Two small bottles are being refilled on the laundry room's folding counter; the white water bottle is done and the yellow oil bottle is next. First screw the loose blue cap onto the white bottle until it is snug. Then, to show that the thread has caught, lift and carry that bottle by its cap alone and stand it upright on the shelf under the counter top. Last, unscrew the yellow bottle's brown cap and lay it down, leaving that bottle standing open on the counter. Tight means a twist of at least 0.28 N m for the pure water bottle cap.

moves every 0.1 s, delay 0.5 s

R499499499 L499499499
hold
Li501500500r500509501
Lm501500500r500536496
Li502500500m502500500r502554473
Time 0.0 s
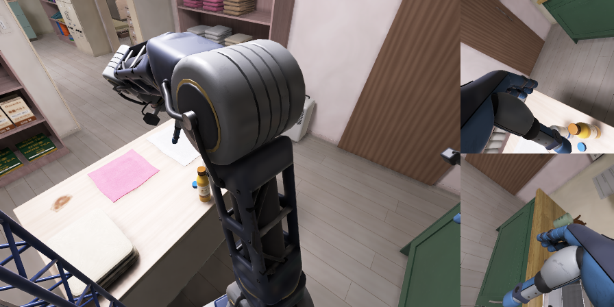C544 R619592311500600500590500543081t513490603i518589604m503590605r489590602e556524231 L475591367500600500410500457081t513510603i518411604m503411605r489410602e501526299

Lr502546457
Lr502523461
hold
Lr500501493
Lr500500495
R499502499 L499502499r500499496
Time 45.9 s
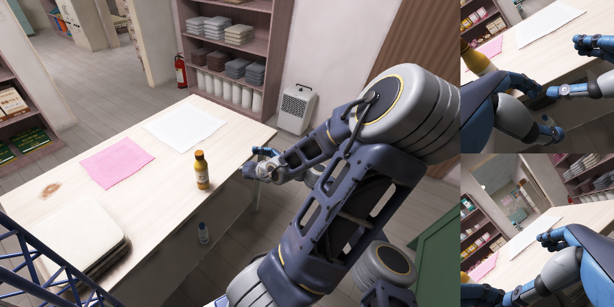C543 R524645396401506491491500600081t513490603i518588604m503589605r489590602e585634294 L523647379520593531585499448058t512496604i520426605m506426605r491466555e555540307

R485498495 L465479493497521506500
R487498496500499499500 L465483493498520507500
R487498495 L464485492498520507500
R483498494500499500500 L460487492498521508500
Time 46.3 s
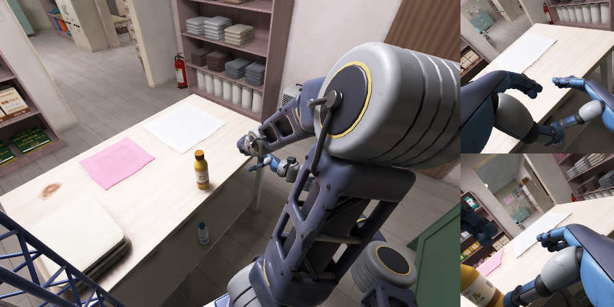C543 R515644393401506489489500599081t513490603i518588604m503589605r489590602e585634294 L517625383524595518560500420058t512496604i520426605m506426605r491466555e536529293

R479497493500498500500 L454488493499524510500e502503513
R474497492500498500500 L452490496500525510500
R469497490500498500500 L457495502500523509500
R468498490500498500500 L464503506501518508500
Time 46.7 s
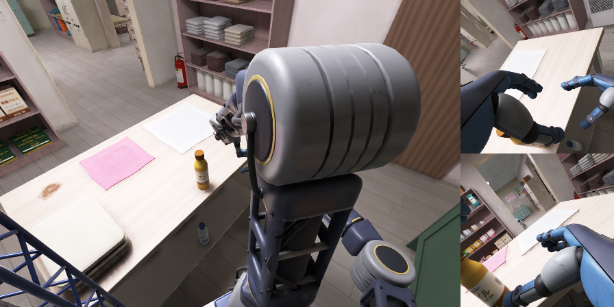C543 R509644391401506488488500599081t513490603i518588604m503589605r489590602e584634295 L502616380519598506530500405058t512496604i520426605m506426605r491466555e517526287

R473498492501498500500 L479508510501511505500
R481498493 L490509510500505502500
R491498496
hold
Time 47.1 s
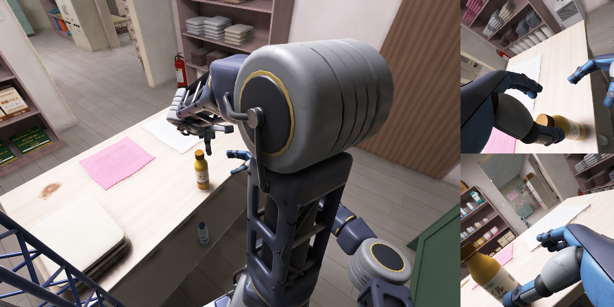C543 R499643388401506485485500599081t513490603i518588604m503589605r489590602e583633296 L482611378507600500496501400058t512496604i520426605m506426605r491466555e516526292

hold
R499499499 L500499499
hold
hold
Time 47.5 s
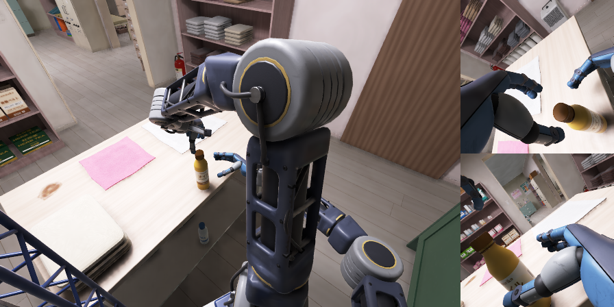C543 R489642385402506483483500599081t513490603i518588604m503589605r489590602e579633297 L474615382501600500481500402058t512496604i520426605m506426605r491466555e517530306

hold
hold
R499499499
hold
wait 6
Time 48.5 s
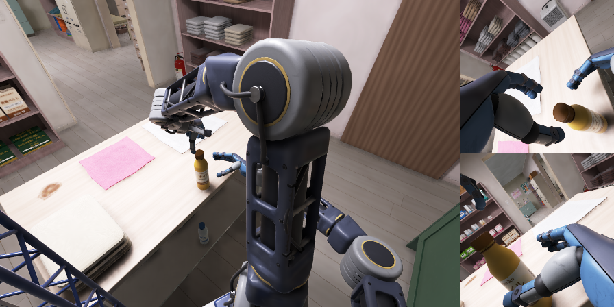C543 R489642385402506483483500599081t513490603i518588604m503589605r489590602e579633297 L474615382500600500481500402058t512496604i520426605m506426605r491466555e517531307

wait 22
R490501497 L500501499t500495500i500502500m500502500
R480503495499499500500 L500503499t501487500i499506500m500506500r500500499
R475504494 L500504499t500493500i500504500m500503500r501500500
R474504494 L500504499t500501500i500501500m500501500
R474504494 L500503499r500500501
R475504495 L500503499
R478504496 L500502499
R482503496 L500501499
